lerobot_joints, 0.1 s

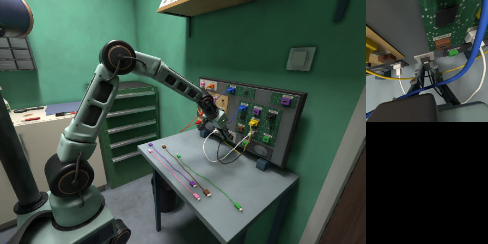R joints 0 25 -14 97 21 20 -21, 693 -114 107, 63 -9 -77, -13 -99 1, 17. Torso joints 146. Base. Camera -14 -516 488, 65 67 -37, 72 -69 2
{"j1.pos": -0.1, "j2.pos": 24.7, "j3.pos": -13.6, "j4.pos": 97.2, "j5.pos": 21.4, "j6.pos": 20.1, "j7.pos": -20.8, "grip.pos": 12, "t1.pos": 146.4, "forward.pos": 0.0, "left.pos": 0.0, "turn_left.pos": 0.0}

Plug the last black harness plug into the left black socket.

{"j1.pos": -0.5, "j2.pos": 25.3, "j3.pos": -14.1, "j4.pos": 96.6, "j5.pos": 22.6, "j6.pos": 19.8, "j7.pos": -21.7, "grip.pos": 0, "t1.pos": 146.9, "forward.pos": 0.2, "left.pos": -0.1, "turn_left.pos": 0.0}
